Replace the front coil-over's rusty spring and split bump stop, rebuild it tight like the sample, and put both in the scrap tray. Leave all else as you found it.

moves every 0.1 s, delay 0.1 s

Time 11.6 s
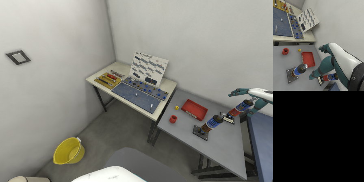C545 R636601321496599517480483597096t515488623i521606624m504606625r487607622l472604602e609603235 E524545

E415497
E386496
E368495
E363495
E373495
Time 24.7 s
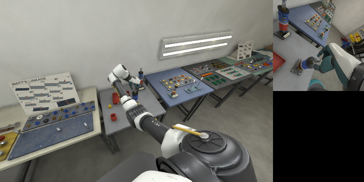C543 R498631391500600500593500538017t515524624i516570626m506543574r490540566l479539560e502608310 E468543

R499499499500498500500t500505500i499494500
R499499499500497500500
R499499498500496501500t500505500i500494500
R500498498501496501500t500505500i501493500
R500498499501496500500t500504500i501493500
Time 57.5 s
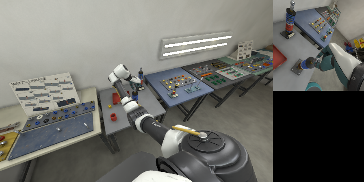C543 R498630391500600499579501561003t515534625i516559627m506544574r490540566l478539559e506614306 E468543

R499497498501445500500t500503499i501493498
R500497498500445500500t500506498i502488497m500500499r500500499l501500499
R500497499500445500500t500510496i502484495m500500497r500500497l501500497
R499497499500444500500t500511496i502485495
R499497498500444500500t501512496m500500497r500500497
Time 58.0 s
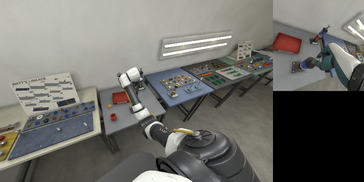C543 R498629391500600500497500600000t515536624i516555626m506544572r490540564l479540558e525623304 E468543

R499497498500444501500m500500497r500500497l500500498
R500497498500445501500i502489496m500500497l500500498
R500496498500445501500m500500497r500500497l500500498
R500496498499445500500m500500497r500500497l501501498
R500496499499444500500
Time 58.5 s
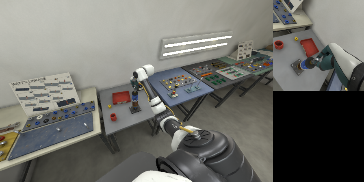C543 R497629391501600500416500555000t515536624i516555625m506544568r490540560l479540555e543615314 E468543

R500495499499445501500m500500497r500501498l500501498
R501495499500448501500
R501495499500452500500
R500495498500464500500m500501498r500501499l500501498
hold
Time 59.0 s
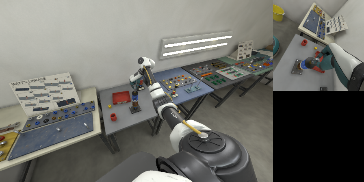C543 R497629391500600500404500470000t516536624i516555626m506544565r490541558l479541552e532598326 E468543

R501495498500495500500
Rm500500499r499501499
R501495499500500499500
hold
hold
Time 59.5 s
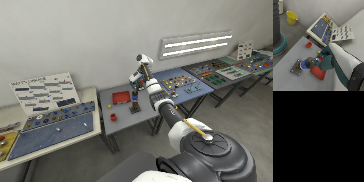C543 R497629391500600500408500462000t516537624i516555626m506545563r490542556l478542551e531596327 E468543

R500497498500502500500t500508497i501492497r500501500
R500498498500503500500t500502499i500498499r500501500
R500499498500504499500t500499500i500502500r500499500
R500499498500507499500t500497500i500503500r500499500
R500500499500521499500t500494500i499506500m500500501
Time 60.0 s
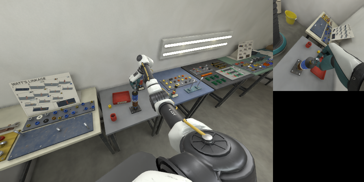C543 R497629391500600500406500466000t516536624i516556626m506545563r490542556l478542551e532598326 E468543

R500500499500537500500t500486500i499515500m500500502r500499502l500499501
R500499498500548500500t499490500i498516499m500499507r500499506l501498505
R500499497501552500500t499494500i499513499m500499504l500498504
R499499497501554500500i499502500m500499507l501498504
R498499498500556500500i500498501m500500505r500500502l500499505
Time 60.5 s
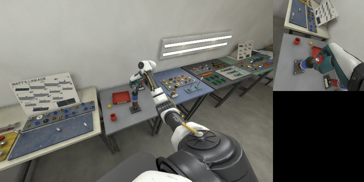C543 R498629391501600500406501535019t515524624i515573625m506544568r490540562l478540555e543614314 E468543

R498498499500556501500m500500505r500500502
R499498499500555500500i501498500r500500502
R499499499500556500500i500498500m500500502r500500502
R499499498500556499500r500500502
R499499498499557499500
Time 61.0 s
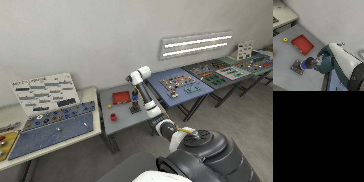C543 R497629391499600500475500597018t515524624i515570626m507544574r490540565l478539559e526623304 E468543

R499499498499556499500
R499499498499556499500
R499499498499556499500
R499498499499556499500
R499498499499555499500
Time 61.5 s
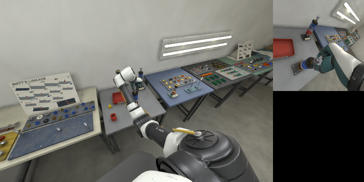C543 R498630391499600500566501576017t515524624i515569626m507544574r490540566l478539559e507615306 E468543

R499497498500541498500
hold
R500498498500505500500
hold
R500498498500500500500
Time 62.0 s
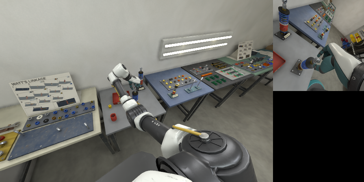C543 R498629391500600500592500538017t515524624i515569626m507544574r490540566l478539559e502608311 E468543

hold
hold
hold
R500498499500498500500t500501500i500496500
R500498499500497500500t500504500i500494500
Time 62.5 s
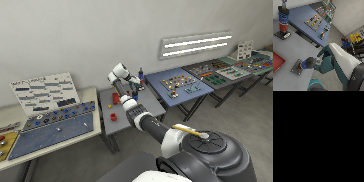C543 R498629391500600500592500539017t515524624i515569626m507544574r490540566l478539559e502608310 E468543

R500498498500496500500i500494500
R500498498500497500500t500504500i501494500
R500498498500496500500t500504500i501494500
R499498499500493500500i501494500
R499498499500477501500t500504500i501494500
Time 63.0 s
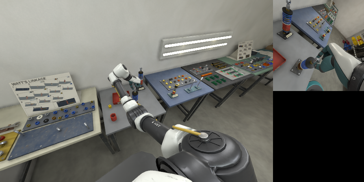C543 R498629391500600499589500546007t515530624i516560626m507544574r490540566l478539559e503609310 E468543

R500498499500458501500t500504500i500498499
R500498498501447500500t500504500i500498499
R500498498501445500500t500504500
R499497498501444500500t500501500i501494499
R499497499500445500500t500505498i502489497m500500498r500500499l501500499
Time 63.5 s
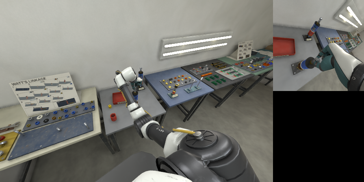C543 R498629391500600500525500597003t516534625i516559626m507544574r490540566l478539559e516622303 E468543

R500497499500445500500t500509497i503485496m500500497r500500497l501500497
R500497498500445500500i502487495
R499497498500444500500t500510497m500500497r500500497
R499497498500444501500t501510497i501490496m500500497r500500497l501501497
R500496498499445501500m500500497
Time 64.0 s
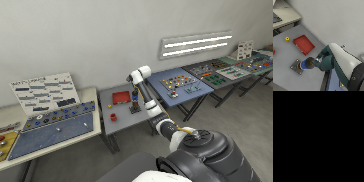C543 R497629391501600500435501576000t515535624i516554625m507544570r490540562l479539556e538620309 E468543

R501496498499444501500m500500497r500500497
R501496499499444500500m500500497r500501497l500500498
R501495499500445501500
R501495499500449501500m500500497r500501497l500500498
R501495499500452500500
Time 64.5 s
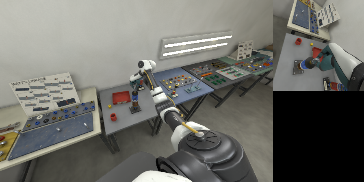C543 R497629391500600500400500501000t516536624i516555625m507544567r490541558l479540553e541608320 E468543

R500495499500464500500
R500495498499481500500m500501498r499501499l500501499
hold
R501495499500500499500
hold
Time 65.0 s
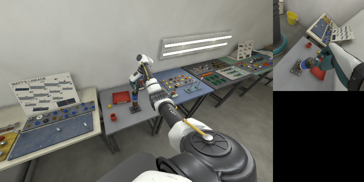C543 R497629391499600500408499461000t516536624i516555625m507545563r490542556l478541551e531596327 E468543

Rt500506498i501493498r500501500l500501500
R501496498500502499500t500502499i500498499r500501500l500501500
R501498499500503499500t500499500i500501500r500499500l500499500
R500499499500504499500t500497500i500503500r500499500l500499500
R500500499500508500500t500494500i499506500m500500501
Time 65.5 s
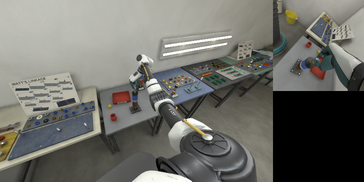C543 R497629391500600500407500464001t516535624i516557625m507545563r490541556l478541551e532597327 E468543

R500500498500523500500t499487500i499514499m500501503r500499502l500500503
R500500498500539500500t499491500i499516499m500499506r500499506l501499503
R500499497500549500500i499510500m500499504l501499506
R500498497500553500500t500499501i500502501m499498507
R499498497500555500500t500500501i500498501r500500502l501500504
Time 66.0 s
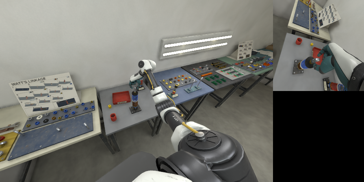C543 R498629391501600500404501527019t515524624i515572625m507544569r490540562l478539557e543611317 E468543

R498498498500556500500m500500502r500500502l500500502
R498499499500556500500m500500502r500500502l500500502
R499499499500556500500m500500502r500500502
R499499499500556500500m500500502r500500502
R499499498500557500500
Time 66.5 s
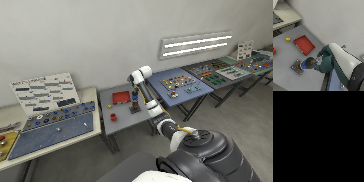C543 R498629391499600500468500595017t515524625i515570626m506543574r490540565l478539559e531623306 E468543

R499499498500556499500
R499499498499556499500
R499498499499555499500
R499498499499556499500
R499498499499556499500
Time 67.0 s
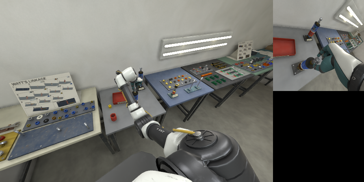C543 R498629392499600500560501580017t515524625i515570626m506543574r490540566l478539560e509618305 E468543

R499498498499555499500
R499497498500539499500
R500497498500518499500
hold
hold
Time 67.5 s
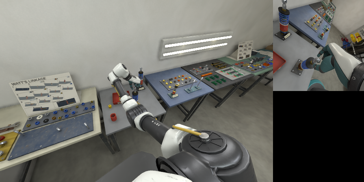C543 R498629391500600500592500538017t515524625i515570626m506543574r490540566l478539560e502608310 E468543

hold
R499499498500498500500t500506500i500495500
R499499499500497500500
R499499498500496500500t500506500i500494500
R500498498500496500500t499505500i500494500
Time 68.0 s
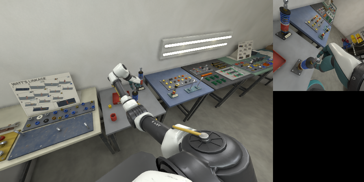C543 R498629391500600500591500541010t516530625i515565626m506543574r490540566l478539560e502608310 E468543

R500498498500496500500t499505500i500494500
R500498499500493500500t500505500i501494500
R500498499500477500500t500505500i501494500
R500498499500459500500t500506500i501494500
R500498498500448500500t500502499i500496499
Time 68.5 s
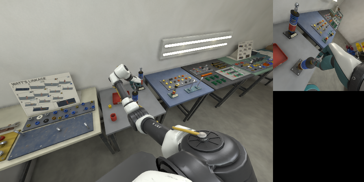C543 R498629391500600499574501568001t515535625i516559627m506544574r490540566l478539560e506614306 E468543

R500498498500445500500t500507497i501493497m500500499r500500499l501500499
R500498498500444500500t501511496i502489496m500500497r500500497l501500497
R500497499501444500500t500512496i502488496
R499496499501444501500m500500497r500500497
R499496498500444501500t500513496m500500497r500500497l501500498
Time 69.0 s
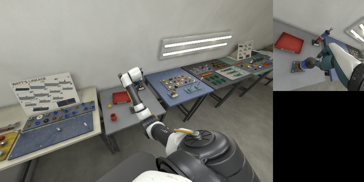C543 R498629391500600500488500599000t515536624i516555625m506544571r490540563l479539557e525623304 E468543

R499496498500444500500m500500497l501500498
R500496499500445500500m500500497r500500497l500500498
R500496499499444501500m500500497r500501497l500500498
R500497498499444501500
R500497499499445501500t503511496i502490496m500500497r500501497l500501498
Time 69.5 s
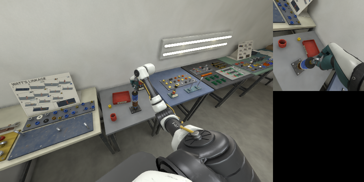C543 R497629391501600500411501546000t514538624i516556625m507544567r490541559l479540554e543614314 E468543

R500496499499446501500
R500496499499447501500
R500496499500450501500m500501498r500501499l500501499
R500496498500464500500
R500496497500483500500
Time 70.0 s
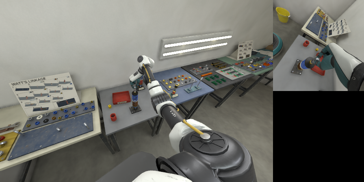C543 R497628391500600500406500466000t515538624i517556625m507545564r490542557l478541552e532597327 E468543

Rt502510497i501490497m500500499r499501499l500501499
Rt501506498i500494498
Rt501504499i500496499m500500501r500501501l501500500
Rm500500502r500500502l501499502
Rt502505499m500499503
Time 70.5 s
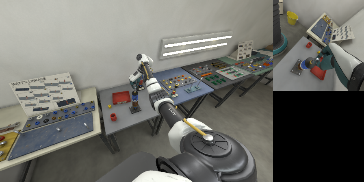C543 R497628391500600500408500462000t515537624i516557626m507545564r490543557l478542552e531596327 E468543

R499493499r500499502
R500485499
R507482505501503500500
R515485513501506500500
R523499521500511500500t501506498i501494498m500500501l500500501
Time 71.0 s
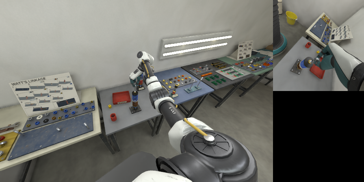C543 R500623394500600500406500465000t515537624i516557626m507544566r490542559l479541553e532592329 E468543

R527515525500515500500t501507498i501493498m500501500
R528525522500517500500t501508497i501492497m500501499r500501499l500500499
R528527518501518500500t502509497i502491497m500501498r500501498
R528525511501518499500t502510496i502490496m500500498l500501498
R528524505501518499500t502511496i502490496m500500498r500501498
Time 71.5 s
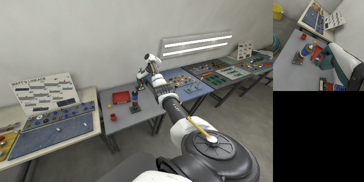C543 R514634404500600500400500493000t515538624i517556625m507545565r490542557l478541552e538589330 E468543

R528522500501518500500t502510497i501491497l500501499
R528522496501518500500t501507498i500495498
R527522493500518500500l501500500
R524523492500518500500t502508498i501493498
R521525492500519500500t502509497i502491497
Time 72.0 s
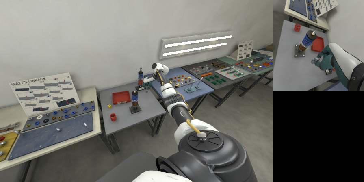C543 R528647404500600500403500524000t515538624i516557625m507545563r490543556l478542551e554602322 E468543

R517528492500518500500t502510497i502490497
R513531493501518500500t502511496i502489496l500500499
R511535494501518500500
R509537495500518500500m500500499
R507539496500518500500
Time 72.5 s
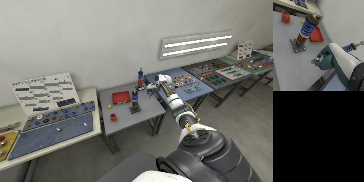C543 R534664402500600500416500554000t515538624i517556625m507545563r490543556l478542551e563612311 E468543

R506544497500518500500
R504548497501517500500
R502546498501514500500
R500542498501510499500
R500531499
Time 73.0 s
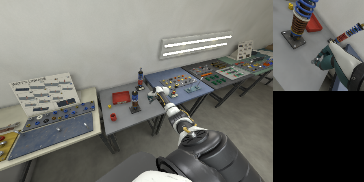C543 R537687401500600500433500574000t515538624i517556625m507545562r490543556l478542551e557618308 E468543

R499520498500502500500
R500509499
R499502498t502508498i501492498
Rt502504499i500496499m500500501l500500501
Rm500500502r500499501l501499502
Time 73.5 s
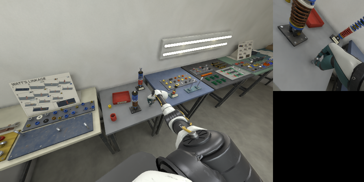C543 R537693401500600500434500575000t516537624i517556626m507545563r490543556l478542551e553618309 E468543

Rm500499503r500499502
R500498498m500499503l501499502
R500500498r500499502
R500502498
R499503499
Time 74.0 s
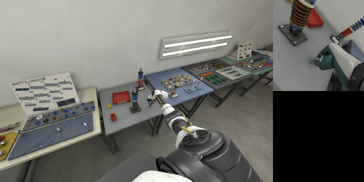C543 R537694401500600500434500575000t516537624i516556626m507544566r490541559l479541553e552617310 E468543

R499503499
R499503498
R499497497t500506498i500495498
hold
Ri501495498r499501499
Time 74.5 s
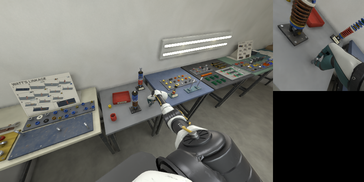C543 R537695401500600500434500575000t516537624i516556625m507544566r490541559l479541553e552617310 E468543

R500498499
hold
hold
Rt501504499i500498500m500500499
Rt500493502i499511503m500500501
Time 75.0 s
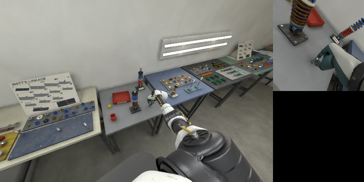C543 R537695401500600500434500575000t516537624i516556625m507544566r490542559l479541553e552617310 E468543

Rt499477503i498528503m500500502r500500502l500500501
Rt499461501i498539500r500500503l500500502
Rt500461498i499533497m499500507r500498506l500500503
Rt501472496i501525495r500499504l501498505
Rt500485497
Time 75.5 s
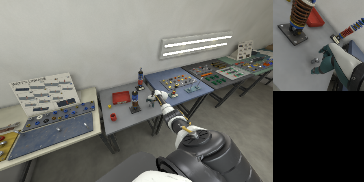C543 R537695401500600500434500575060t515496625i514599625m506544572r490541564l478540557e552617310 E468543

Rt500492498m500500502r500500502
Rl500500501
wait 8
R500496498t500502501i500498501
R500490498t500515501i500483499
R500481498500501499500t500517499i500482498
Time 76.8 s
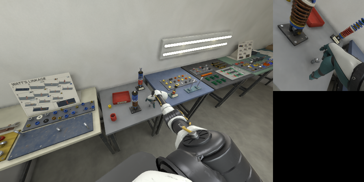C543 R537694401500600500434500575071t515489623i515605624m506544574r490541565l479539559e553618309 E468543

R499471498500506499500i500486496
R497464498500512500500t500509493i501487483
R496463497500517500500t501510487i501489485
R495465497500518500500t501510485i501490488
R494469497500519500500t501511489i501492497
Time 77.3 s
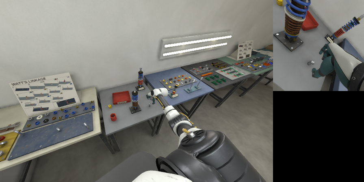C543 R536680401501600500448501585034t516512615i516577609m506544574r490541565l479539559e560621302 E468543

R493472498500519500500t500510494i500495500
R492474497500519500500t500505499i500498500
R492475497500519500500t500501499i501497499m500500499
R491476497500519500500t501500500i500499500m501500500
R490478497500518500500t500502499m500500501
